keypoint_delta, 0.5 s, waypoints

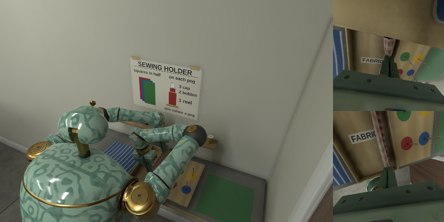R -83 840 761, 21 97 -11, 88 -24 -42, 2. L -11 842 915, 20 98 -10, 88 -22 -41, 2. Base. Camera 1749, 0 53 85, 100 -1 0

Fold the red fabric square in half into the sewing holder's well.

R462529518527494486518493490 L460529520520492492529494487 B500500500
